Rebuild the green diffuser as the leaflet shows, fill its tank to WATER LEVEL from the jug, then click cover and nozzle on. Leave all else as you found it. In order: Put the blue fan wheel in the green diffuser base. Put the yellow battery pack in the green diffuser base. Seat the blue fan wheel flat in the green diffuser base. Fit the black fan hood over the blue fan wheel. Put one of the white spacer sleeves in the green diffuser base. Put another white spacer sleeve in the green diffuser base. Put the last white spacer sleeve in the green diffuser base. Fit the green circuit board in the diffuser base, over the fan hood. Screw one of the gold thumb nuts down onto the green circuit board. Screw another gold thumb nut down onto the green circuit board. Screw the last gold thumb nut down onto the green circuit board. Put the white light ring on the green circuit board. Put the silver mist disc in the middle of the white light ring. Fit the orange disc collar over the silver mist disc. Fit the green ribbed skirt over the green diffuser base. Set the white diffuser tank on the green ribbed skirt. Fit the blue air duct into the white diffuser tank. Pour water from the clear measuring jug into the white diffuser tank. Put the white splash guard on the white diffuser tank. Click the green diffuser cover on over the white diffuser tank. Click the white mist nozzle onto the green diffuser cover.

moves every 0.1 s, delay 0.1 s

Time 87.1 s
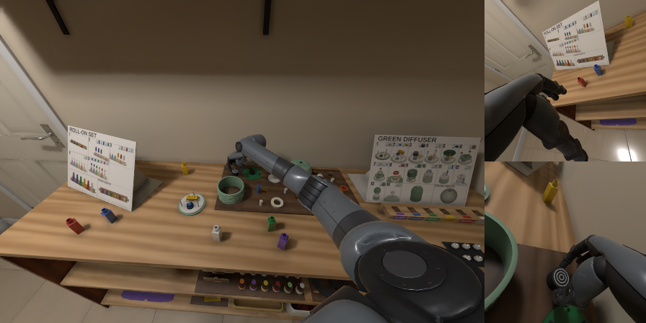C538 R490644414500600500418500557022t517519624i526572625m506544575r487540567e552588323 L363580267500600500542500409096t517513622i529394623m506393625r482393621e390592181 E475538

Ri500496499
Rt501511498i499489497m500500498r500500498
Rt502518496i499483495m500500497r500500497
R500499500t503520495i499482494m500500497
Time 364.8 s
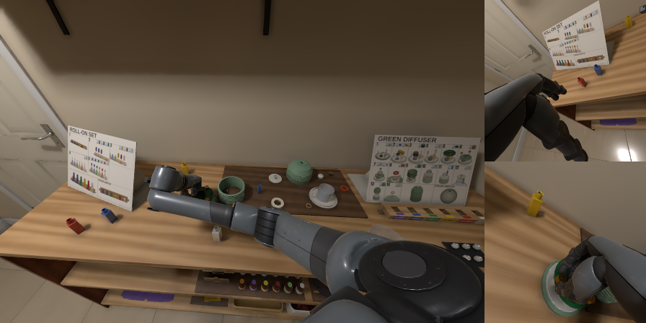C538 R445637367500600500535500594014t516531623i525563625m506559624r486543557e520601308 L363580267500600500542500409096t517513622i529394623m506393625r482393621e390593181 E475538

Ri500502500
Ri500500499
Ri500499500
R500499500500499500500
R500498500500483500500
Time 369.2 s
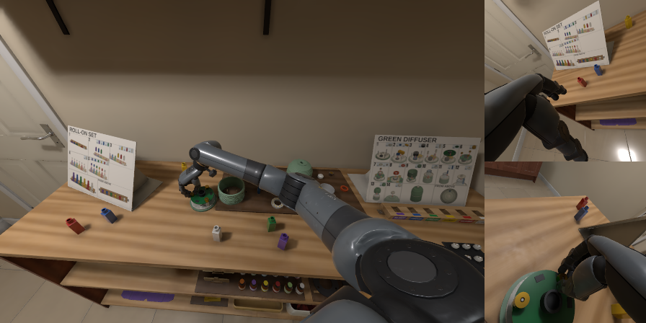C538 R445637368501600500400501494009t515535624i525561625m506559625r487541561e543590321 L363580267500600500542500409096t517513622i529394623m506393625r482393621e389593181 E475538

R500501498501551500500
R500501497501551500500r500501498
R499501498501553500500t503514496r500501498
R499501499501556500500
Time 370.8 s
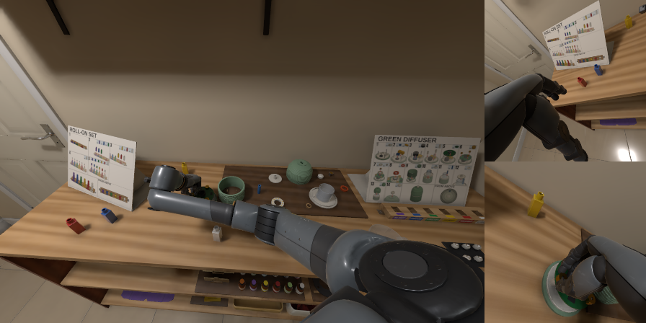C538 R445637367500600500534500594008t517535624i525562625m506558625r486542556e520600309 L363580267500600500542500409096t517513622i529394623m506393625r482393621e390593181 E475538

Rt500499500i500501500m500501500
Rt500499500i500502500m500502500
Rt500499500i500502500m500502500
Rt500498500i500502500m500503500
Rt500494500i500505500m500505500r500499502
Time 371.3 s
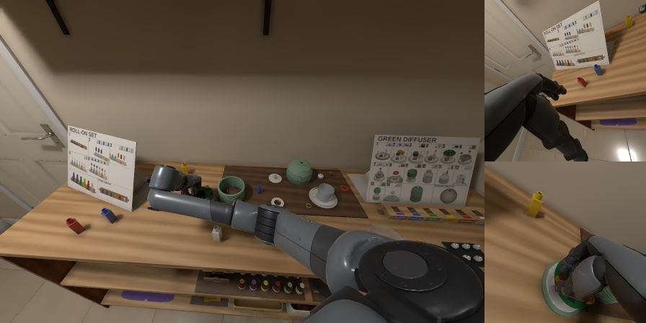C538 R445637367500600500535500594013t517532624i525564625m506560625r486542556e520600309 L363580267500600500542500409096t517513622i529394623m506393625r482393621e390593181 E475538

Rt500495499i500503499r500499505
R500500500t500498499i500500499r500500506
Ri500498500r500499506
Ri500498500r500499505
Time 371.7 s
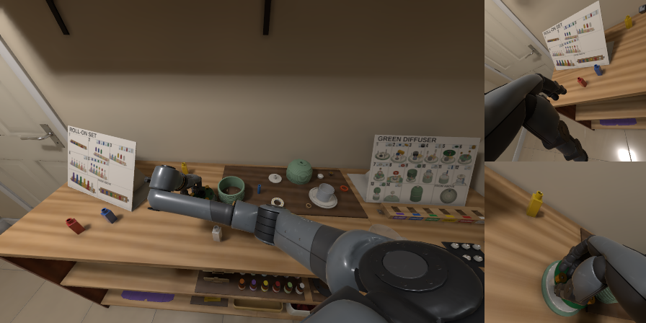C538 R445637367500600500535500594021t517528624i525566625m506565625r487542562e520600309 L363580267500600500542500409096t517513622i529394623m506393625r482393621e390593181 E475538

Rr500499504
R500499501500493500500
R500497501500471500500
R500497500499452500500
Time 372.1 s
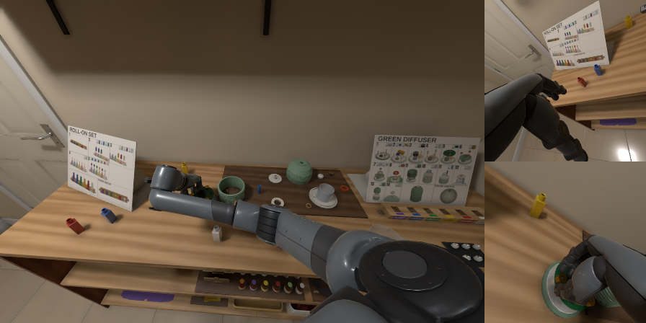C538 R445637367500600500525500597020t517529623i525565625m506565625r487541566e521601309 L363580267500600500542500409096t517513622i529394623m506393625r482393621e390593181 E475538

R501497500499445501500e550499514
R501497500499444501500
R501498500499443501500
R500498501499445501500
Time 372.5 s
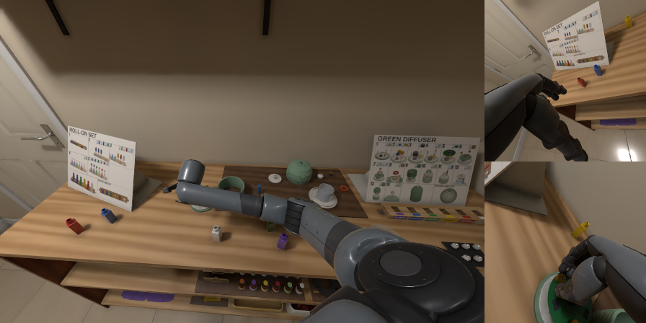C538 R445636367502600500437501578020t517529623i525565625m506565625r487541566e544599316 L363580267500600500542500409096t517513622i529394623m506393625r482393621e389593181 E475538

R500498501499447502500
R500498501499448502500
R500498502499450501500
R499497502499451501500
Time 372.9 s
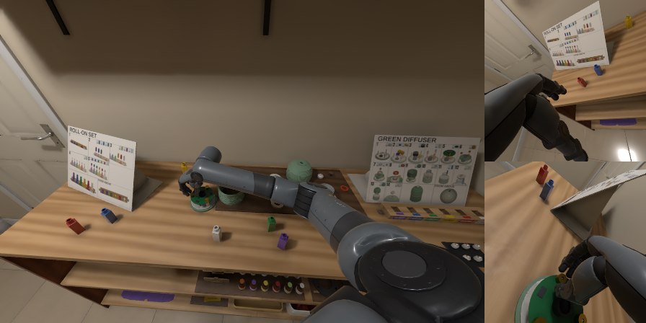C538 R445636368502600501401502510019t517530623i525565625m506565625r487541566e546589322 L363580267500600500542500409096t517513622i529394623m506393625r482393621e389593181 E475538

R499498502499453501500
R500500502499456501500
R500502501499461501500
R499502500499476501500
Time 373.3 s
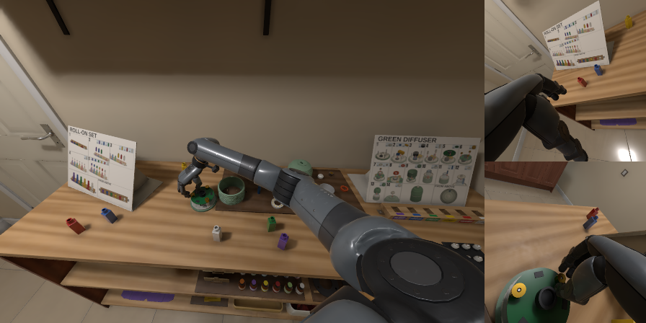C538 R445637368501600501412501452019t517529623i525565625m506565625r487541566e534583324 L363580267500600500542500409096t517513622i529394623m506393625r482393621e390593181 E475538

R499502499499492500500
hold
hold
hold
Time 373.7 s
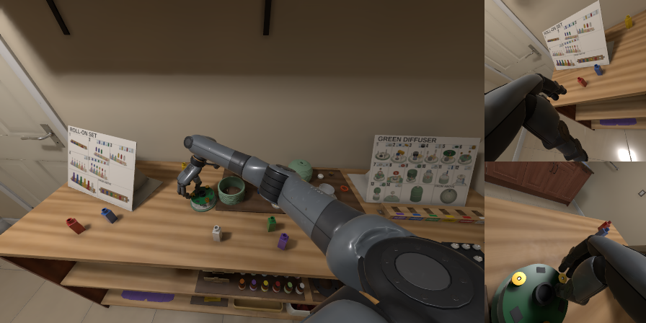C538 R445637368500600500420500440019t517529623i525565625m506565625r487541566e524579324 L363580267500600500542500409096t517513622i529394623m506393625r482393621e390593181 E475538

hold
hold
hold
Rt500504500i500495500m500494500
hold
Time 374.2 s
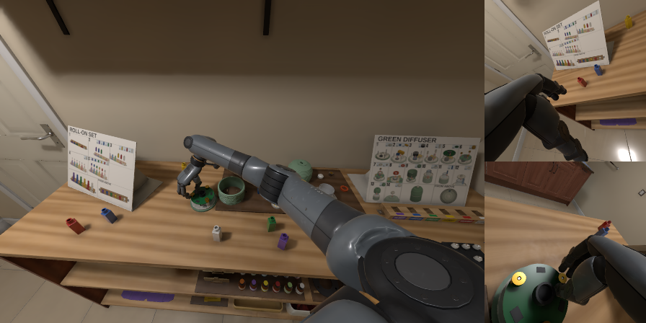C538 R445637368500600500420500440019t517529623i525565625m506565625r487541566e524579324 L363580267500600500542500409096t517513622i529394623m506393625r482393621e390593181 E475538

Rt500504500i500495500m500494500
Rt500504500i500499500m500494500
Rt500499500m500494500
Rt500502499i500497499m500498499
Rt501507498i500495499m500497498r500500499
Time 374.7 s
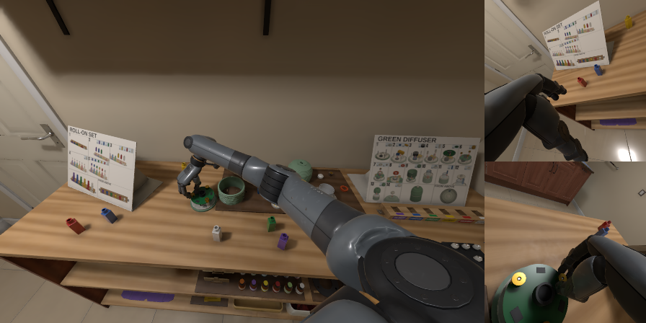C538 R445637368500600500420500440011t517532624i525561625m506557625r487541566e524579324 L363580267500600500542500409096t517513622i529394623m506393625r482393621e390593181 E475538

Rt501511497i499494498m500497497r500500497
R501500501500509500500
R501500500500526500500m500496498r500500497
R501500499501538500500i500494498r500500497
R501501498500543500500t502511497m500495498
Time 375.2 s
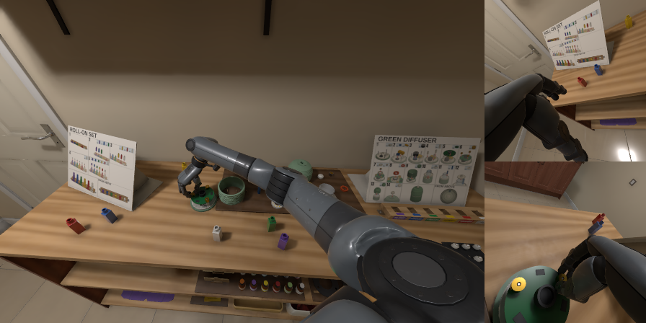C538 R445637368501600500407501463009t516533623i525560625m506557625r487541563e537585324 L363581267500600500542500409096t517513622i529394623m506393625r482393621e390593181 E475538

R500501498500546500500t502512496i499493498m500494497r500500497e533526489
R500501498500549500500m500493497
R499501497501550500500r500501497
R499501497501551500500i499492498
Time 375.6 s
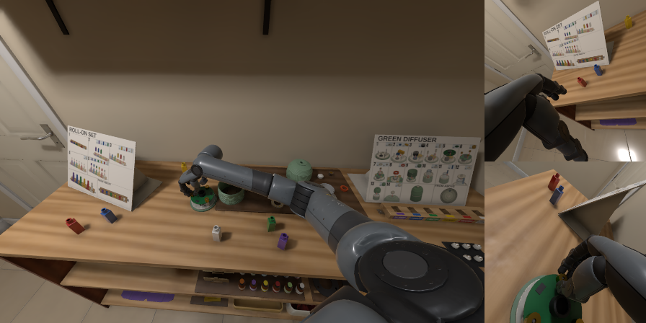C538 R445637368501600500406501533009t516534623i525560625m506557624r487541560e548595319 L363580267500600500542500409096t517513622i529394623m506393625r482393621e389592181 E475538

R499501498501554500500t503512497r500501498
R499501499501556499500
R499501499501556499500
R499501499501556499500r500501499
